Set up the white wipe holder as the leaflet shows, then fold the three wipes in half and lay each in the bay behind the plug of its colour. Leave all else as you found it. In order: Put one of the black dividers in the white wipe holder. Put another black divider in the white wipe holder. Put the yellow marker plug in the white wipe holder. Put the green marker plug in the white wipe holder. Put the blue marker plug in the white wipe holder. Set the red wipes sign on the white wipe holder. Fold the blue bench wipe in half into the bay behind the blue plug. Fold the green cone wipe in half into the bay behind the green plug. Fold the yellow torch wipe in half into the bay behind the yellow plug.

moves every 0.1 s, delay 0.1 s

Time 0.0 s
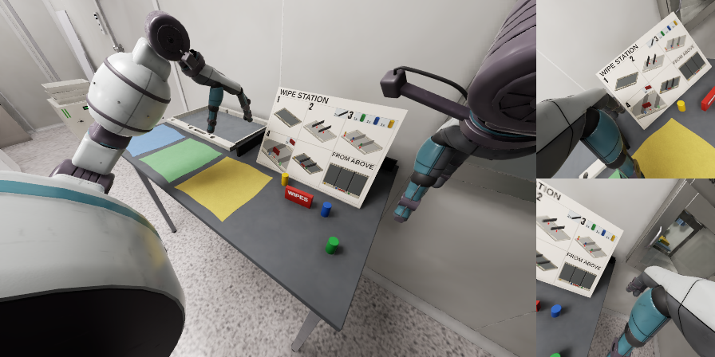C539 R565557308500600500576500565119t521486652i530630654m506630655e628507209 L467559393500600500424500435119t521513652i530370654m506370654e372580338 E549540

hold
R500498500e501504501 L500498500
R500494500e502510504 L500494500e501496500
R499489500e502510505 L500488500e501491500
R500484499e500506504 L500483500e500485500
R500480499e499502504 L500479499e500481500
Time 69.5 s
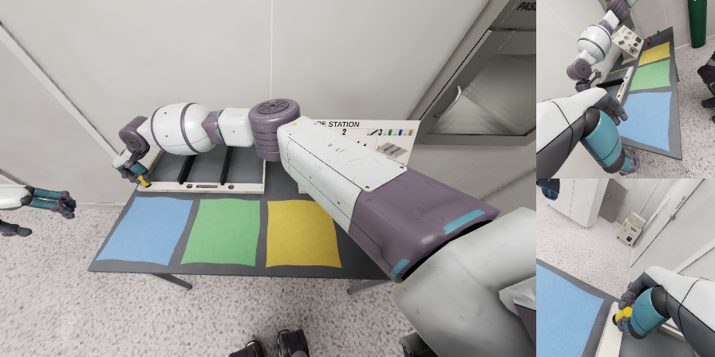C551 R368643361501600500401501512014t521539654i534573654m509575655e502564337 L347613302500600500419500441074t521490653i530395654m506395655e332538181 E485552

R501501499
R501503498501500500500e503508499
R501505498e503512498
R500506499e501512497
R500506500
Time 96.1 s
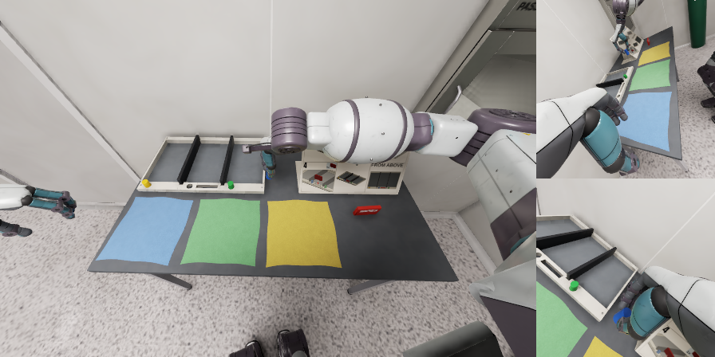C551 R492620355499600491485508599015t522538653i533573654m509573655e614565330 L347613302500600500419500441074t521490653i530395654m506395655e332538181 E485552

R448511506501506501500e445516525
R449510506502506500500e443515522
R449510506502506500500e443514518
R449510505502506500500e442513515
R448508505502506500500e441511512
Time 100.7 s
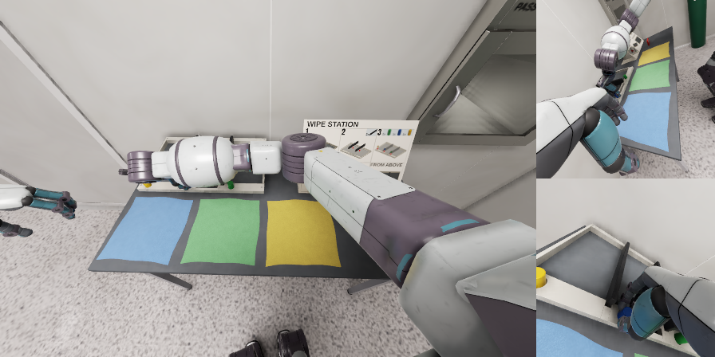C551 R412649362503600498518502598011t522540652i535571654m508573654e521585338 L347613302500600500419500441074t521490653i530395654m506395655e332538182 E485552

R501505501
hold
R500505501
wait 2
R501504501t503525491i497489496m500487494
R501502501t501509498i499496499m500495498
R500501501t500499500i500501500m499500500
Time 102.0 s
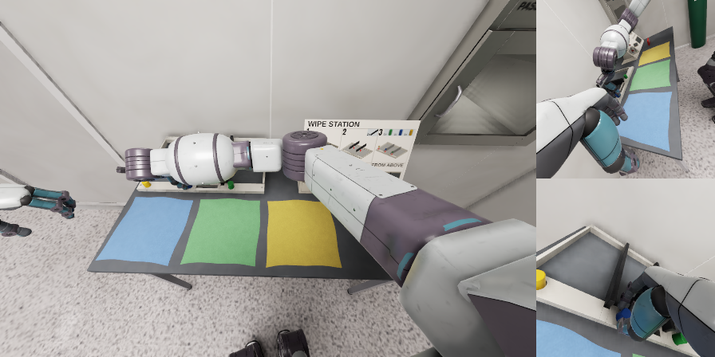C551 R412645361503600497518502598017t522536653i535574654m508575655e522583338 L347613302500600500419500441074t521490653i530395654m506395655e332537181 E485552

R510477499499500500500t500492501i499512500m501510500e511488508
R522481498499499500500t500495500i499509500e523492509
R537487495499498500500e539497510
R547490494498497501500t500501500e550499509
R553496493498497501500e555501506
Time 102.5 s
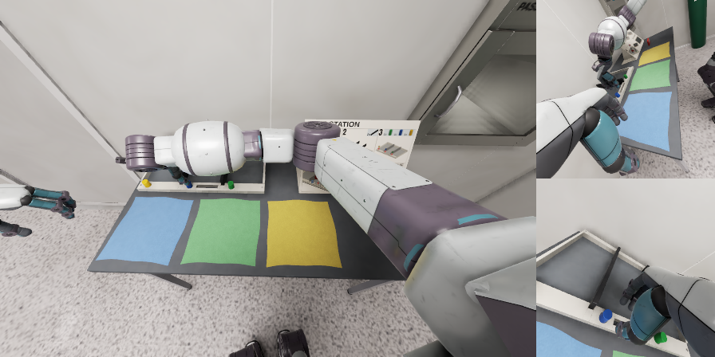C551 R424635359502600497516503599034t522530653i534585654m509585655e538580343 L347613302500600500419500441074t521490653i530395654m506395655e332537181 E485552

R553498493498497500500e555501503
R552500492498497500500e555500500
R552502492498497500500e555500498
R552502492498497500500e556499496
R553503492498498500500e555498493
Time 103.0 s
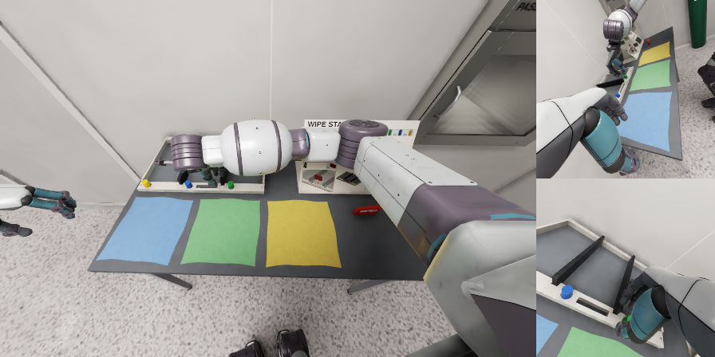C551 R452634356501600495510505599034t522531653i534585654m509585655e568580342 L347613302500600500419500441074t521490653i530395654m506395655e332538181 E485552

R553502492499498500500e555496490
R553502492499498500500e556495487
R552503492499498501500e556494484
R552502493e556492481
R552503493499499500500e555491478
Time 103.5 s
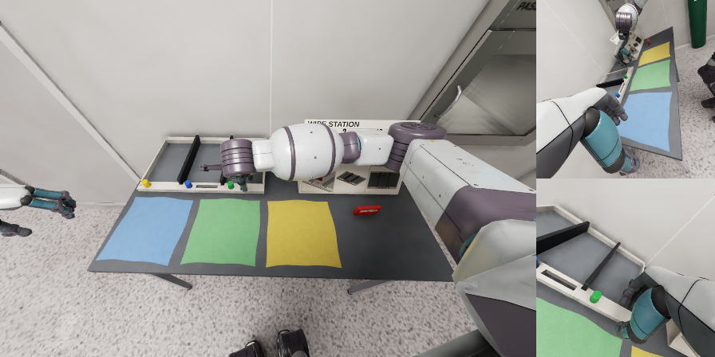C551 R481635351499600494506506600034t522531653i534585654m509585655e599577335 L347613302500600500419500441074t521490653i530395654m506395655e332537181 E485552

R552503493499498500500e555489475
R552504493499498501500e555487471
R552504494499498501500e555485467
R552505495500498501500e554483464
R552505495500498501500e552481461
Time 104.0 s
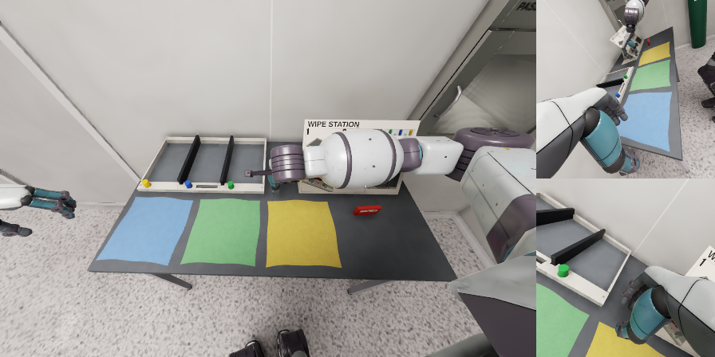C551 R509637348498600493502507600034t522531653i534585654m509585655e629569318 L347613302500600500419500441074t521490653i530395654m506395655e332538181 E485552

R552505494499497501500e550479457
R552504495499497501500e548476454
R553505495500498502500e544474451
R552504494500498502500e541472449
R552503493500497501500e536472448
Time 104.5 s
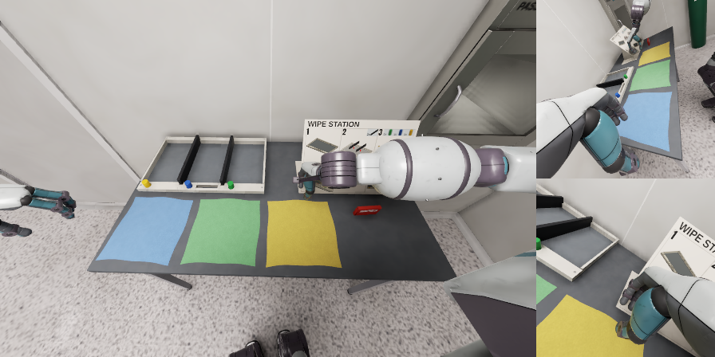C551 R538639345496600493497507600034t522531653i534585654m509585655e653556292 L347613302500600500419500441074t521490653i530395654m506395655e332537181 E485552

R552502492501497500500e531470449
R552500491501498500500
R551498490501499500500
R551496488501499500500
R550495485502499499500
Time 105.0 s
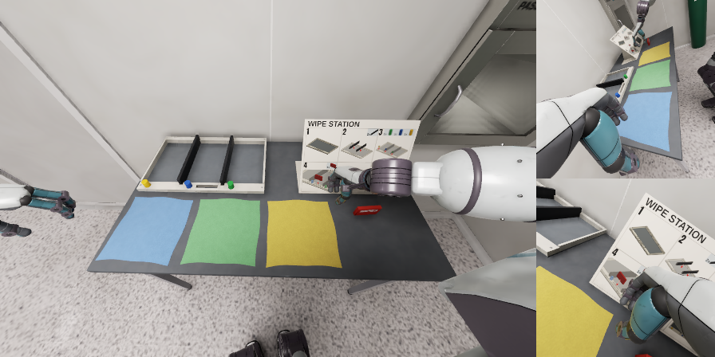C551 R566639340496600495493505600034t522531653i534585654m509585655e667539264 L347612302500600500419500441074t521490653i530395654m506395655e332537181 E485552

R547495485
R543496485502500499500
R536498487502500499500
R527501489501500498500
R515504494
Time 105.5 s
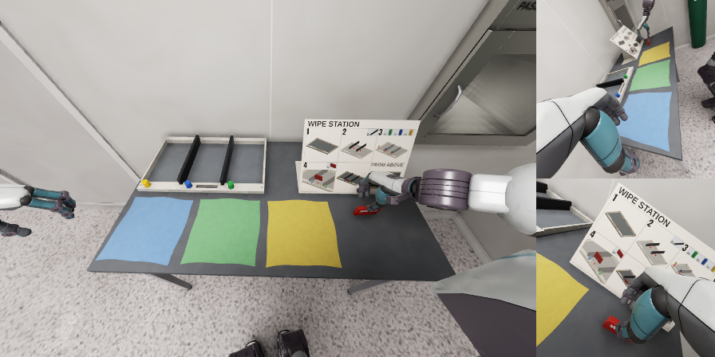C551 R588637333497600499492501600034t522531653i534585654m509585655e671524243 L347613302500600500419500441074t521490653i530395654m506395655e332537181 E485552

R506504498
R501503500
hold
hold
hold
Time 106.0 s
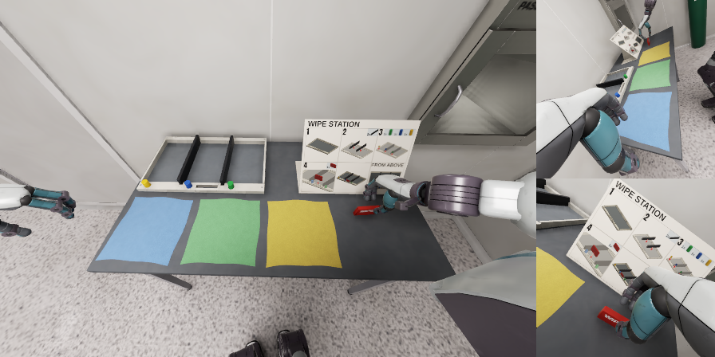C551 R591639332498600498492501600034t522531653i534585654m509585655e671524242 L347613302500600500419500441074t521490653i530395654m506395655e332537181 E485552

R500508501501501500500t500503500i500498500m500496499
R500517503502501500500t500505500i500496500m500494499
R501521503501501500500m500495500
R501519501t500504500i500496500m500496500
R500514500t500504500i500496500m500496500
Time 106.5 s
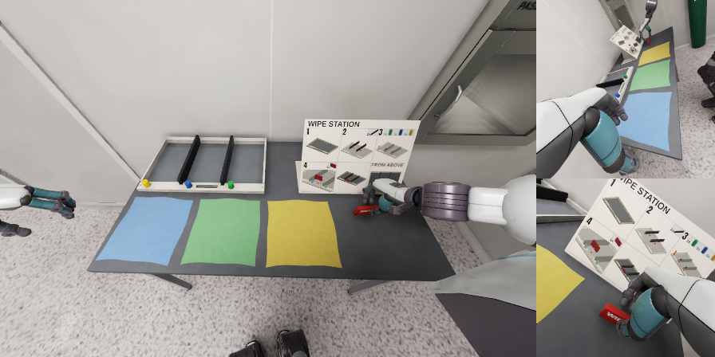C551 R591647332498600500494500600024t522536653i534581654m509579654e670528247 L347613302500600500419500441074t521490653i530395654m506395655e332537181 E485552

R500510500i500496500m500495500
Rt499504500i500496500m500496500
Rt499504500i500496500m500496500
R500500500t500504500i500496500m500495500
Rt500504500i500496500
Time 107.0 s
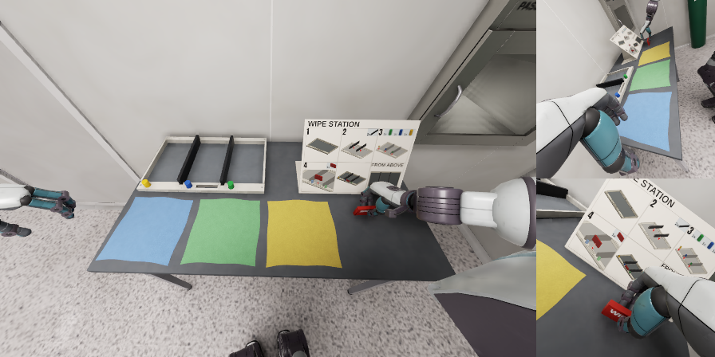C551 R591649333498600500494500600014t521541653i534576654m509574654e670529248 L347612302500600500419500441074t521490653i530395654m506395655e332537181 E485552

Rt500499500i500496500m500501500
Ri500496501
Rt500504499i499499500m500497499
Rt501512497i499498498m500494498
R499499500t502518495i498495497m500491497
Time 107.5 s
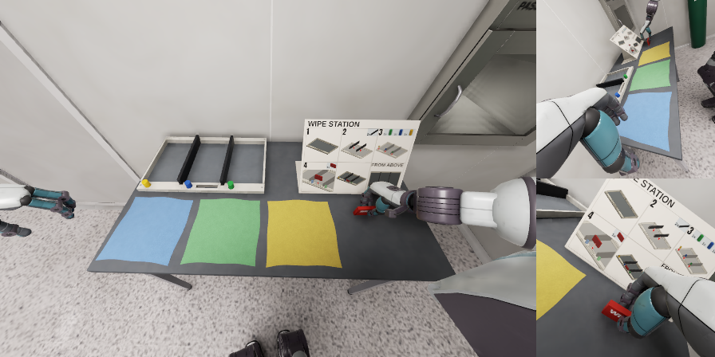C551 R591649333498600500494500600011t521541653i534573655m509572654e670529248 L347613302500600500419500441074t521490653i530395654m506395655e332537181 E485552

R495494501t502518494i499493497
R489489504t501516495m499492497
R478488508499501500500m499491496
R467490512
R456492516498500500500
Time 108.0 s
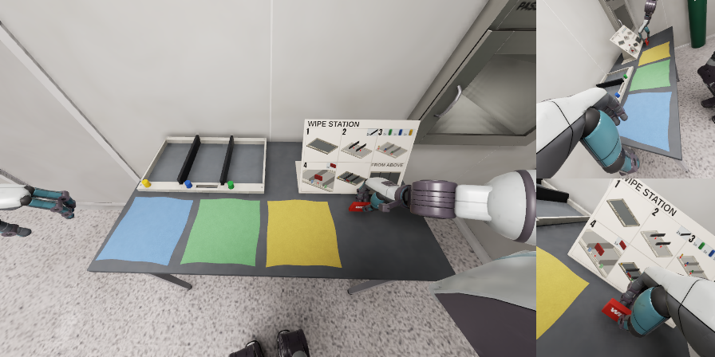C551 R584645335498600499495501600009t522543653i534573654m509572655e670530251 L347612302500600500419500441074t521490653i530395654m506395655e332538181 E485552

R450494517498500499500
R447496516498501499500
R447497515
R447496514e475529553
R446496512e471525554
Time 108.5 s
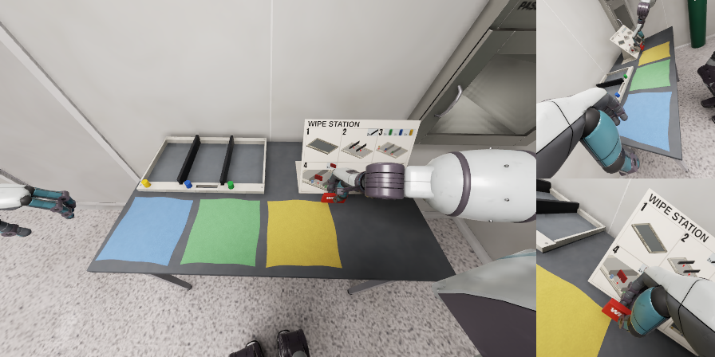C551 R554642343499600496496504600009t522543653i534573654m509572655e660550281 L347613302500600500419500441074t521490653i530395654m506395655e332538181 E485552

R446495511500500499500e468525553
R446495509
R446494507
R446493505501499500500
R446493504502500500500e455520544
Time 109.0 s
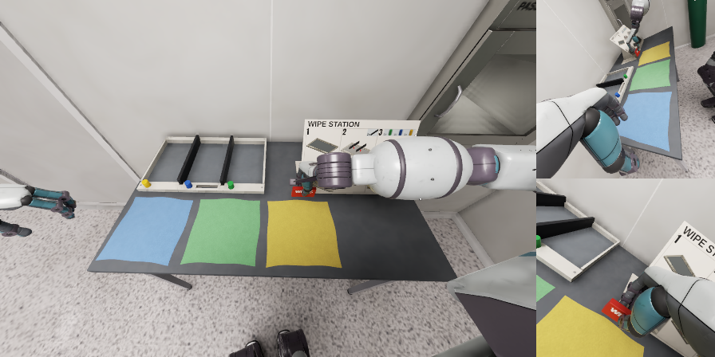C551 R525639348500600496495504600009t522543653i534573654m509572655e640564308 L347613302500600500419500441074t521490653i530395654m506395655e332538181 E485552

R445492504e451517543
R445492503502500500500e449516539
R446491502502501500500e447516535
R446492501e445515533
R446491501501501500500e443512530
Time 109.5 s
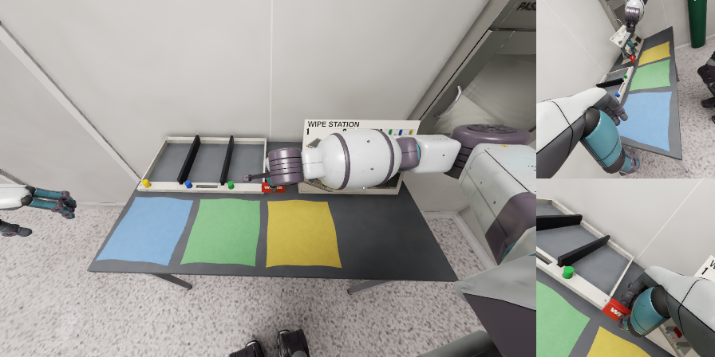C551 R495635350500600499497501600009t522543653i534573654m509572655e612572329 L347613302500600500419500441074t521490653i530395654m506395655e332538181 E485552

R446492502501502500500e442510527
R446492503502502500500e442509523
R446493505501502500500e443508519
R446493507501502501500e444505516
R446495509e446503513
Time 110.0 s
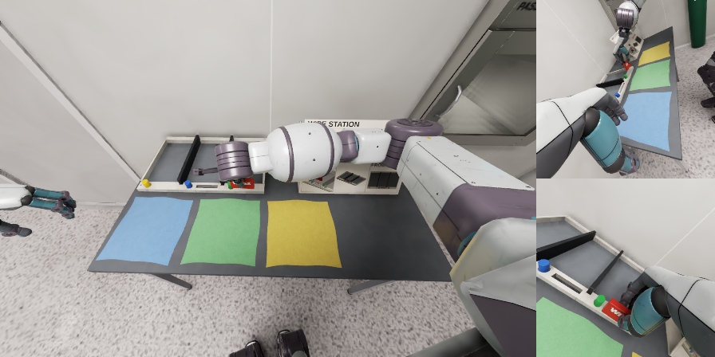C551 R466630352500600500501500600009t522543653i534573654m509572655e581577341 L347613302500600500419500441074t521490653i530395654m506395655e332538181 E485552

R447497511501501501500e448503509
R448498513e450502506
R449502514500500502500e453502504
R453510514e458505501
R460516513e464507498
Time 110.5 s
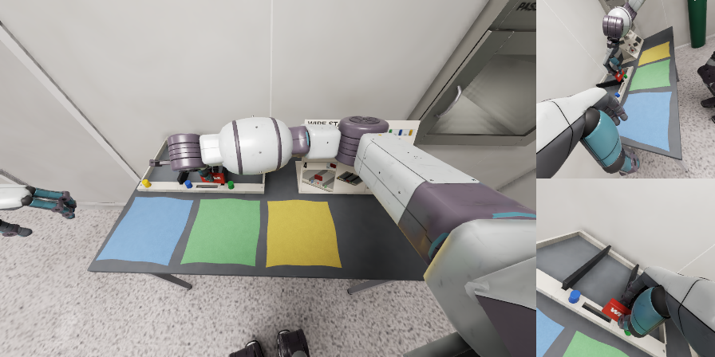C551 R438631359499600500502500600009t522543653i534573654m509572655e554578344 L347613302500600500419500441074t521490653i530395654m506395655e332538181 E485552

R476521508e479509496
R491523503e494511496
R500517501e501509497
R502509500e502505498
hold
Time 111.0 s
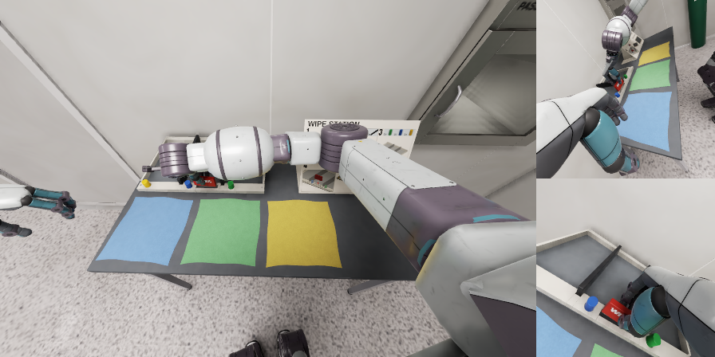C551 R431640361498600500502500600009t522543653i534573654m509572655e548582342 L347613302500600500419500441074t521490653i530395654m506395655e332538181 E485552

hold
hold
hold
R500500500
R500502500500498500500
R499505499500495499500
